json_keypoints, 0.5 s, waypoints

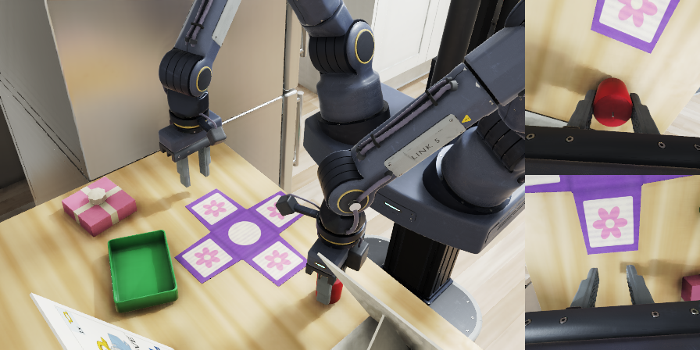R 449 -220 48, 0 0 -100, 100 -1 0, 36. L 440 125 26, -1 0 -100, -97 -26 1, 43. Base. Camera 916 457 749, -52 -55 -65, -73 68 1
{"right": {"points": [449.6, -220.3, 168.5, 421.5, -219.9, 48.5, 477.3, -220.3, 48.4]}, "left": {"points": [441.0, 125.1, 145.9, 409.7, 116.7, 26.2, 470.4, 133.0, 25.7]}, "base": [0.0, 0.0, 0.000]}

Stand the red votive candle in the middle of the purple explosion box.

{"right": {"points": [449.2, -220.1, 168.7, 421.1, -219.7, 48.8, 476.9, -220.1, 48.7]}, "left": {"points": [441.2, 104.3, 190.0, 413.8, 99.4, 70.1, 467.3, 109.5, 69.8]}, "base": [-0.1, 0.0, 0.000]}
